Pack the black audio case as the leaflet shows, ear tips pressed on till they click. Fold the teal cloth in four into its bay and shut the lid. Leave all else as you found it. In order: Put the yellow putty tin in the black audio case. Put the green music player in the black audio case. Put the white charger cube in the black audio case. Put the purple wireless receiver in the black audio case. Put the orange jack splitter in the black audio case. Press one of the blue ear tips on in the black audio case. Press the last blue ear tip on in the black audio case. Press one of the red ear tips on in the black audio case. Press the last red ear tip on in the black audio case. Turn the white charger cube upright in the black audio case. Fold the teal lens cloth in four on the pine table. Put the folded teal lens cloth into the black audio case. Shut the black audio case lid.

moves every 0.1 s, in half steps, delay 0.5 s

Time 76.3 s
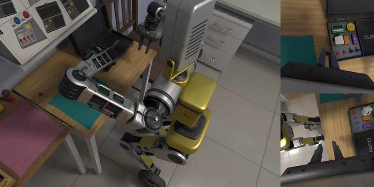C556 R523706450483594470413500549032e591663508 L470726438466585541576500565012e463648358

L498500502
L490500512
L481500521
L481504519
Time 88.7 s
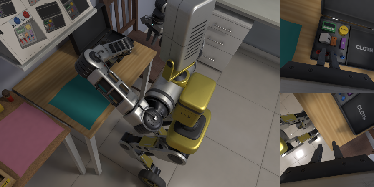C556 R532706468485598488436500577032e602672507 L475729451453585526549500587013e469653378

hold
R485504496498498500512 L500484498
R456510492496494503500 L498458498
R427516487495490507500e448460506 L489450481497512496500
R411522483493486509500e436454504 L476466447495532493500
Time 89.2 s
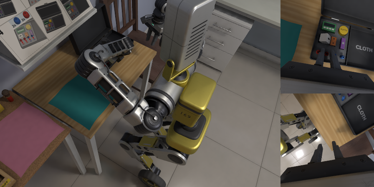C556 R532706468485598488436500577032e602672507 L475728451454585526549500587018e469653378

R402522480493484509500e421460502 L464486420493548491522
R400522481493484507500 L460498411490554489500
R400522481491484507500 L460504411491554491500e464522366
R400522481491484509500 L460506411489554492500e476528368
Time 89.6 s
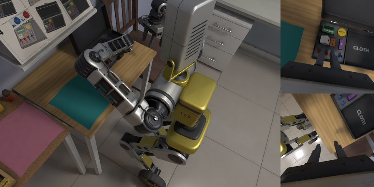C556 R524708466483597485433500574044e596667508 L474721449455585527552500585018e468649373

R400522481491486509500 L458506409487556494500e488538378
R400522481491486509500 L458508407487558494500e500540389
R400522483491486507500 L458506407487558496500
R402522482491484507500 L456504408486558498500
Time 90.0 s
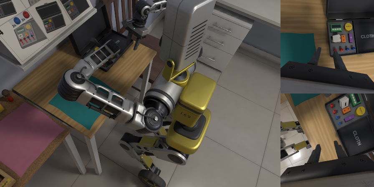C556 R502713462481595477424501565044e577660508 L466720430473590536580500560040e458652345

R412520483493486507500 L456504406484558500500
R429516486495490505500 L458506405484558500500
R454508491495494505500 L458506405486560502500
R479504497 L456506406486560504500e518516457
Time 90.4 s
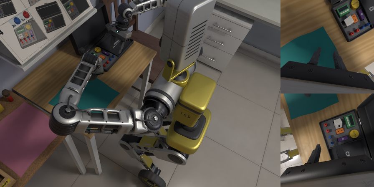C556 R481718458479593469418501557044e558660505 L457721410493593535598500521040e458660320

L461504415486552504500
L470502432489542506500
L479504457492528503500
L491500481496512503500
